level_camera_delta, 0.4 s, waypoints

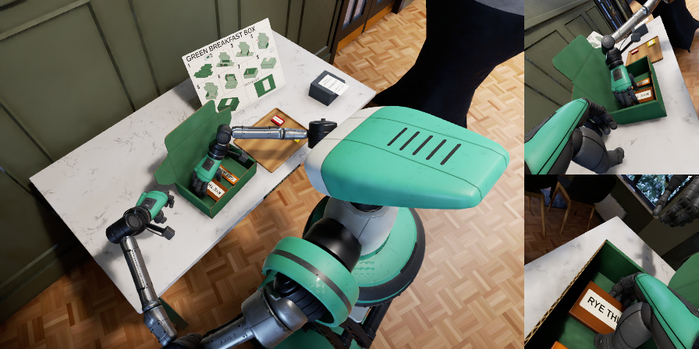R -154 1058 609, 0 100 0, -61 -1 -79, 61, tips 15 8 125, 21 84 126, 4 83 125, -13 83 122, -27 80 109. L -265 923 439, 4 99 17, -23 17 -96, 30, tips 15 -25 124, 21 -70 125, 4 -69 125, -13 -70 121, -28 -72 109. Base. Camera 1864, 3 85 53, 100 -3 0

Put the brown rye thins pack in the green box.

R501510500500500500499t500499500i500501500m500501500r500501501l500500500 L501500500500500500499t500500500i500500500m500500500r500500500 B500500500
